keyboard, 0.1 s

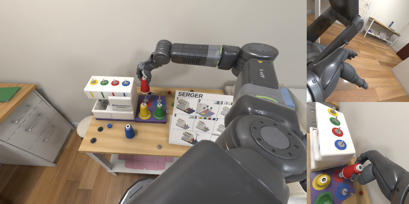R -43 432 527, 0 100 1, -70 -1 71, 32, tips 15 24 124, 24 71 125, 6 71 125, -10 43 56, -22 42 51. L -219 880 -345, 12 47 -88, -99 3 -12, 96, tips 15 12 123, 21 -106 124, 4 -106 125, -13 -107 122, -28 -104 102. Base. Head -37 49. Camera 1420, 1 76 65, 100 -1 0

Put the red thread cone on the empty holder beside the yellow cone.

R> f4 x14
